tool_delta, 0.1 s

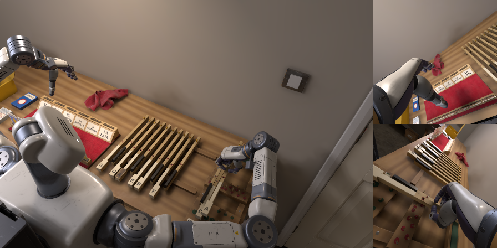R 218 931 697, -2 100 -6, -89 1 46, 1, tips 18 34 107, 18 57 108, 7 43 69, -10 41 61, -22 40 55. L -432 700 906, 0 100 0, -46 0 -89, 96, tips 15 12 123, 21 -106 124, 4 -106 125, -13 -107 122, -28 -104 102. Base. Camera 1031, 4 70 72, 100 -6 0

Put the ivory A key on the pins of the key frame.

R500449502501500500499t500502499i500498499m500500501r500500500l501500501 L500500500 B500500500
